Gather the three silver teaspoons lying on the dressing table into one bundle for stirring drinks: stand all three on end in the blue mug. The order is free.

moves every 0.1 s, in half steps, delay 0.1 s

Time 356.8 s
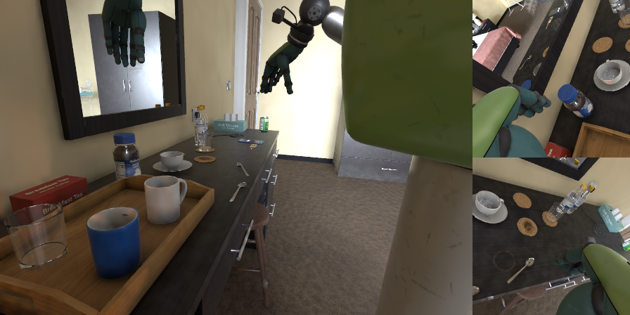C516 R526501440500600499445500584096t515488623i521606624m504606625r487607622l472604602e618489418 L439486398500600500554500416096t515512623i521394624m504394625r487393622l472396602e419471305

hold
Rm500498500
Ri498500500m500481499r500489501l500498501
Ri496500500m500456485r500458494l502476507
Ri495500500m502444462r502436467l506446496
Rm502457456r503448447l507438468
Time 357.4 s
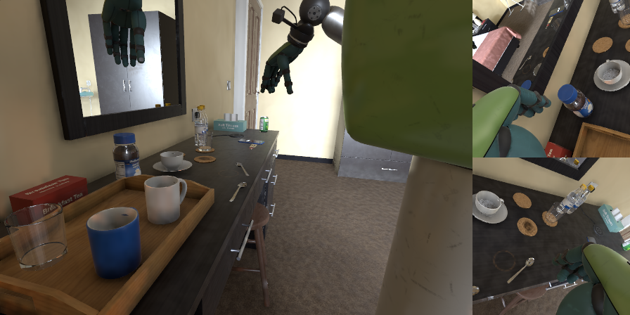C516 R526501440500600499445500584087t515488623i518605624m504574618r487579621l473591608e618489418 L439486398500600500554500416096t515512623i521394624m504394625r487393622l472396602e419471305

Ri498500500m502481467r502476454l504461454
Rr501496475l502487462
Rm500499493r500500493l500501484
Ri499499500m500500496r500500496l501500495
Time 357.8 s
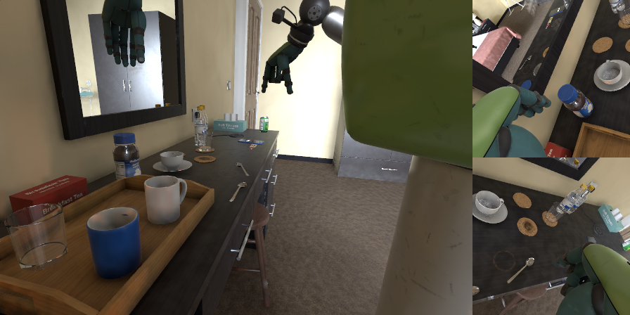C516 R526501440500600499445500584072t515488623i516605624m506544578r490540569l478539563e618489418 L439486398500600500554500416096t515512623i521394624m504394625r487393622l472396602e419471305

R498504498500498500500t500506501i499494501l501500497
R494510496t500511501i500489501
R490522494502494500500t500512501i500486499l500500499
R484534490502490500500t500511499i500487493
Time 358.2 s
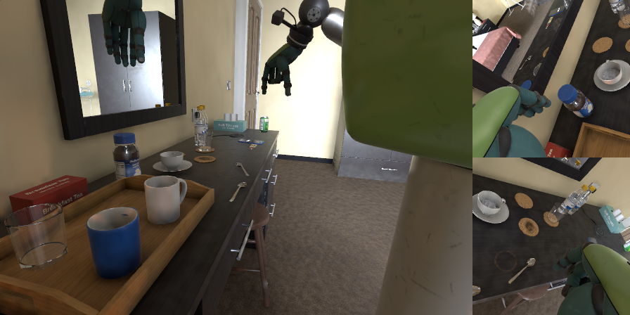C516 R525502439500600500444500583060t515496624i515596625m506544575r490540566l479539560e618489418 L439486398500600500554500416096t515512623i521394624m504394625r487393622l472396602e419471305

R480542488502486500500t500510494i500487486
R476548486504484498500t500512486i501488484
R474550484504484498500t500511484i501489489
R474550484504486500500t501510488i502490496
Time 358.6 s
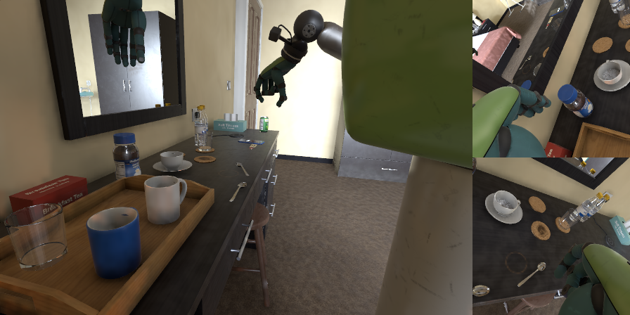C516 R521512437501600502435499576036t516511616i516578610m506544575r490540566l479539560e617493417 L439486398500600500554500416096t515512623i521394624m504394625r487393622l472396602e419471305

R476550484502486500500t501511494i501493499
R476548484502484500500t501511498i500495500
R474550484504484500500t501510499i500495500
R474550486504484500500t500501499i501496499m500500499l500500499
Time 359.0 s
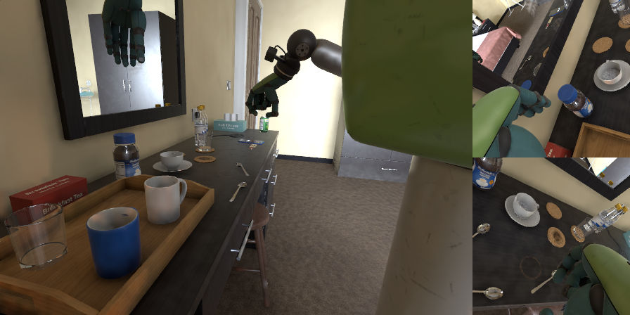C516 R515523433501600504427498568019t517523607i517570608m506544575r490540566l478539560e616498415 L439486398500600500554500416096t515512623i521394624m504394625r487393622l472396602e419471305

R476550486504484500500t500496500i500498500l501500500
R476550486502486500500t501500500i500499500
R476552484502484500500t501503500
R476552484504484500500e492514494
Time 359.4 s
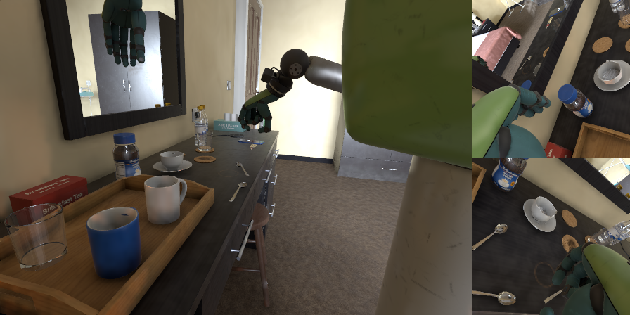C516 R509534430500600507420496559017t517524607i517567608m506544574r490540566l479539560e614503412 L439486398500600500554500416096t515512623i521394624m504394625r487393622l472396602e419471305

R478552486504486500500t500504498i501495498l500500499
R478552488504484500500t500508497i502490496m500500497r500500497l500500497
R480554488502484498500t499501500i500498500m500500501r500500501l499500500
R482554488502484498500i499504501r500500501l500500501
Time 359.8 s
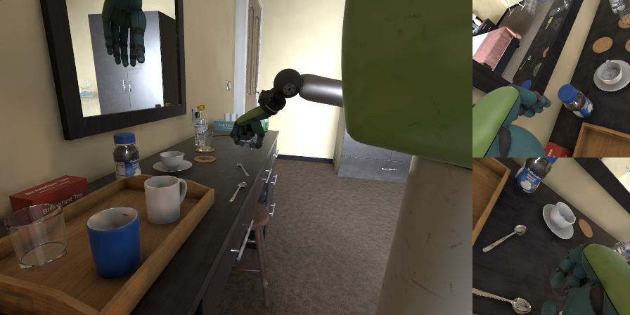C516 R505546427500600509413495549007t518531605i519561605m506544572r490540564l479539558e612507410 L439486398500600500554500416096t515512623i521394624m504394625r487393622l472396602e419471305

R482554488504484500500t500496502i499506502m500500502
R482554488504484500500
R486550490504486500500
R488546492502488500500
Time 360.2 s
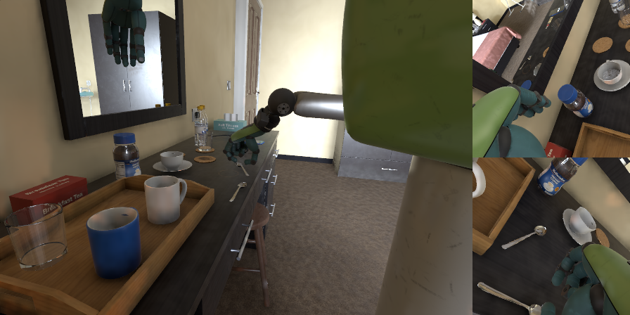C516 R501558425500599512408495538012t517528606i518566607m506544574r490540566l479539560e609511408 L439486398500600500554500416096t515512623i521394624m504394625r487393622l472396602e419471305

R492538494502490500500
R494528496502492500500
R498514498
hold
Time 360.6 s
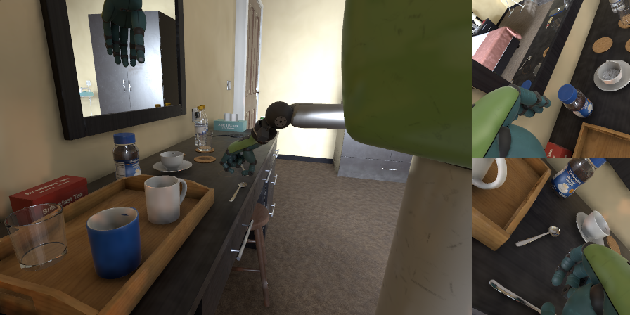C516 R499565424499599513405495532012t517528606i518566607m506544574r490540566l479539560e608513407 L439486398500600500554500416096t515512623i521394624m504394625r487393622l472396602e419471305

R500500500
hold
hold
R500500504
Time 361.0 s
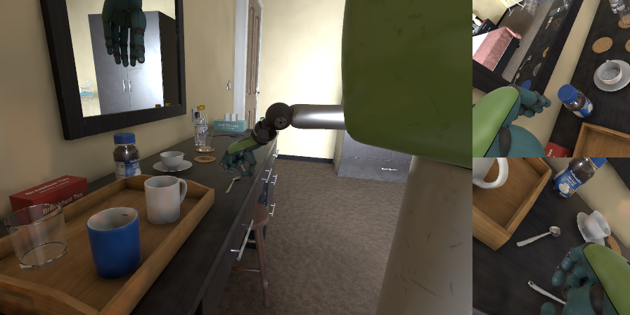C516 R499565424499599513405495532012t517528606i518566607m506544574r490540566l479539560e608513406 L439486398500600500554500416096t515512623i521394624m504394625r487393622l472396602e419471305

R496498514
R492496528500498500500
R488496546
R486498556
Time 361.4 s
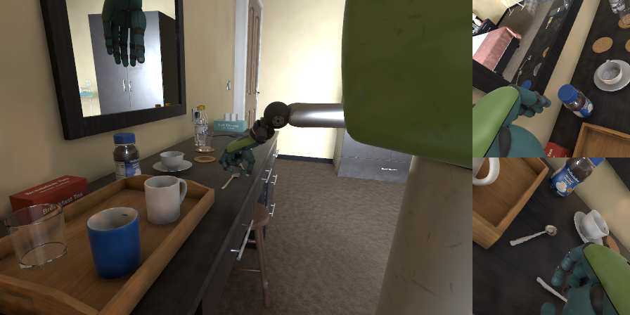C516 R498565428499599513405495531012t517528606i518566607m506544574r490540566l479539560e607512407 L439486398500600500554500416096t515512623i521394624m504394625r487393622l472396602e419471305

R486500552500498500500e478480514
R490504540
R494504522
hold
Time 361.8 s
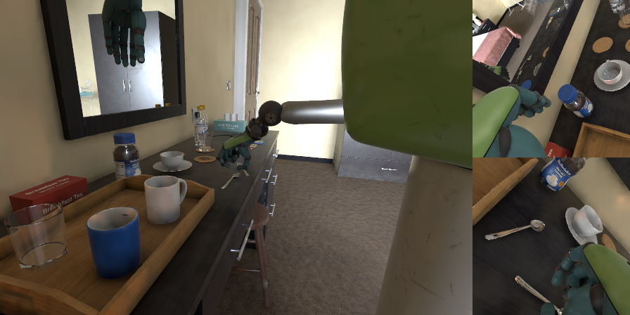C516 R495565438499599513405495530012t517528606i518566607m506544574r490540566l479539560e603509410 L439486398500600500554500416096t515512623i521394624m504394625r487393622l472396602e419471305

hold
hold
R494510502500502500500
R488522502500504500500
R478538504500508500500
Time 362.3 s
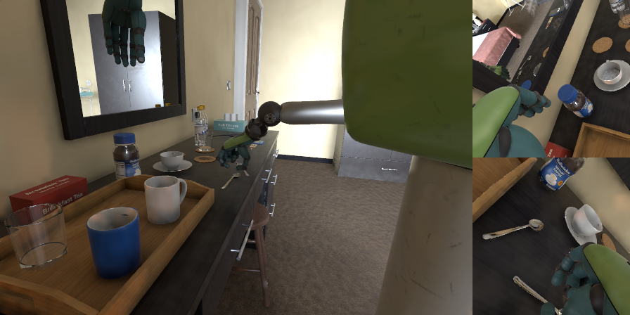C516 R495566439499599513405495531012t517528606i518566607m506544574r490540566l479539560e601509410 L439486398500600500554500416096t515512623i521394624m504394625r487393622l472396602e419471305

R474548506500510500500
R478550504500508500500
R486542504500506502500
R494528502
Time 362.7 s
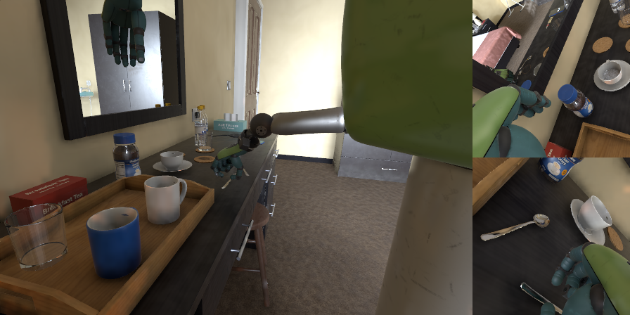C516 R490575440500599513407495536012t517528606i518566607m506544574r490540566l479539560e595513406 L439486398500600500554500416096t515512623i521394624m504394625r487393622l472396602e419471305

R498518500
hold
hold
hold
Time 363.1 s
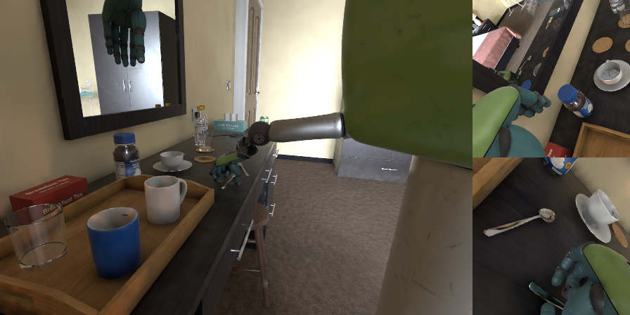C516 R489580440499599513407494538012t517528606i518566607m506544574r490540566l479539560e593515405 L439486398500600500554500416096t515512623i521394624m504394625r487393622l472396602e419471305

R500502500
R500508502
R500512502
R500510500
R500506500
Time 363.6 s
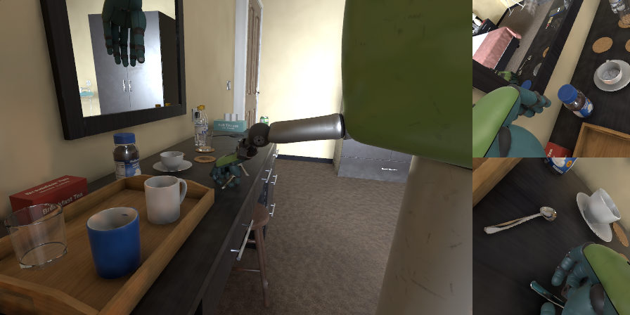C516 R489581440499599513407494538012t517528606i518566607m506544574r490540566l479539560e592516404 L439486398500600500554500416096t515512623i521394624m504394625r487393622l472396602e419471305

R500506500
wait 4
R500508500t500505501i500496501
hold
Ri500495500
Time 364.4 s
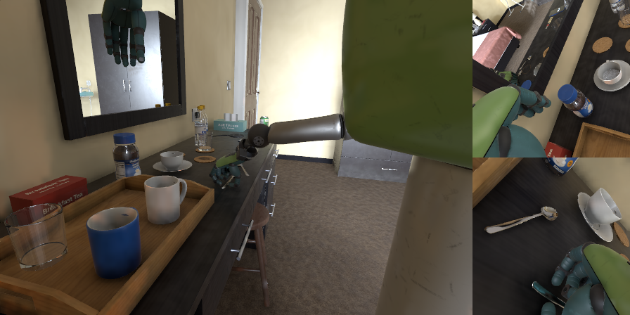C516 R489581440499599513407494537012t517528606i518565608m506544574r490540566l479539560e592516404 L439486398500600500554500416096t515512623i521394624m504394625r487393622l472396602e419471305

Ri501495500
R504508502i501495500
Rt501501500i501495500
Rt500502500i500495500
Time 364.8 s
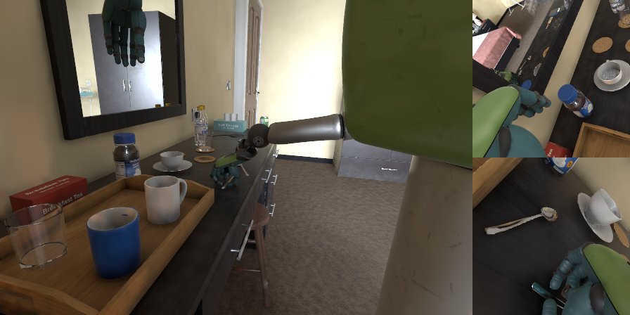C516 R489581440499599513407494537004t517532606i518560608m506543574r490540566l479539560e592516404 L439486398500600500554500416096t515512623i521394624m504394625r487393622l472396602e419471305

Rt500503500i500495500
R502508500t500504501i500496501
R502510500i500496501
Rt501500500i500499500
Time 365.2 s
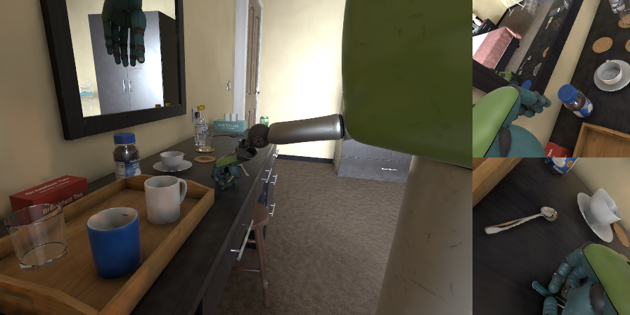C516 R488581440499599513407494537000t517535606i519555607m506543574r490540566l479539560e592516404 L439486398500600500554500416096t515512623i521394624m504394625r487393622l472396602e419471305

Rt501502498i501498498m500500499r500500498l500500499
R504510500m500500497r500500497l501500497
Rt501504499i501496499
Rm500500497r500500497
